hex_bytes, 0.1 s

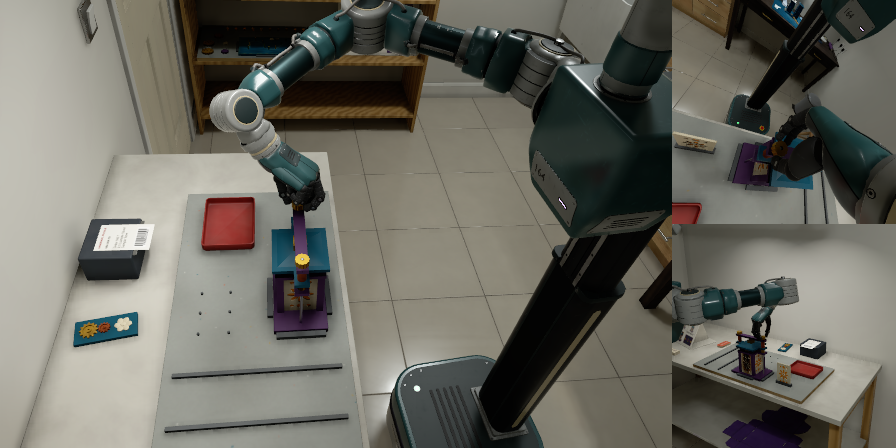R -32 680 727, 0 100 1, 98 1 -18, 24, tips 16 27 124, 24 65 125, 6 66 125, -10 43 56, -22 42 51. Base. Camera 916, 4 71 70, 100 -6 0

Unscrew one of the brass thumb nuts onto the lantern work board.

8047FD8037F77F0AB6BF28008008008008008008008008008017E381C7F87FD81C800800800
